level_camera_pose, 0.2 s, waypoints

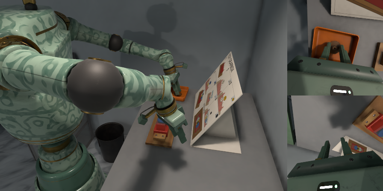R 94 492 544, 33 94 4, -44 12 89, 36. L 163 597 1035, 33 93 -13, -40 1 -92, 28. Base. Camera 623, -3 51 86, 100 6 0
R523623386533594504456512589036 L541649509533593487460501408028 B500500500

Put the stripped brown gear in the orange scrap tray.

L541646509
